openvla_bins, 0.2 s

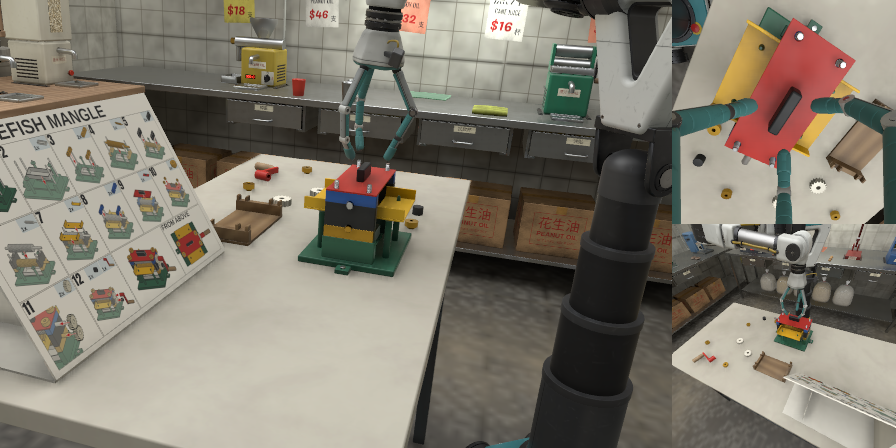R 54 -129 1041, -11 92 38, -96 -19 20, 62, tips 0 -37 200, 32 19 200, -33 19 200. Base. Camera 413, 6 -94 -34

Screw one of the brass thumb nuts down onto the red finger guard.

130 121 127 128 128 128 63 128 137 128 120 123 127 136 123 128 128 128 128
